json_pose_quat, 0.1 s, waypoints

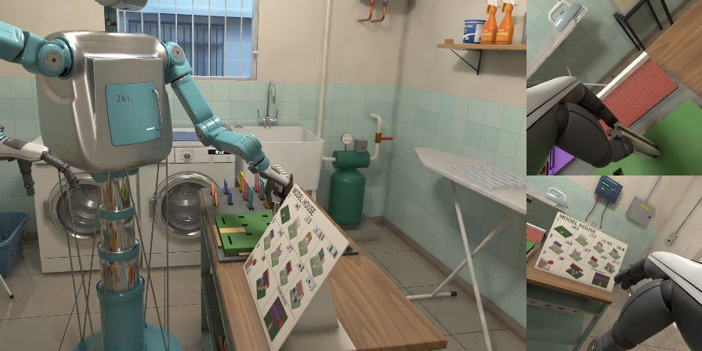R 337 -431 1129, 16 36 -92, 88 38 30, 96, tips 15 -12 123, 21 106 124, 4 106 125. L 518 246 939, -1 -2 -100, -67 -74 2, 7, tips 16 -30 124, 16 -58 125, 7 -45 63. Base. Camera 1279 -980 1450, -53 80 -27, 83 56 4
{"right": {"position": [0.337, -0.431, 1.129], "rotation": [0.031, -0.520, -0.830, -0.200], "gripper": 0.096, "thumb": [0.015, -0.012, 0.123], "index": [0.021, 0.106, 0.124], "middle": [0.004, 0.106, 0.125]}, "left": {"position": [0.518, 0.246, 0.939], "rotation": [0.010, 0.933, -0.361, -0.002], "gripper": 0.007, "thumb": [0.016, -0.030, 0.124], "index": [0.016, -0.058, 0.125], "middle": [0.007, -0.045, 0.063]}, "base": [0.000, 0.000, 0.000]}

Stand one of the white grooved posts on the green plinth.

{"left": {"position": [0.518, 0.246, 0.933], "rotation": [0.009, 0.931, -0.365, 0.001], "gripper": 0.000, "thumb": [0.017, -0.040, 0.121], "index": [0.017, -0.050, 0.123], "middle": [0.007, -0.045, 0.062]}, "base": [0.000, 0.000, -0.001]}
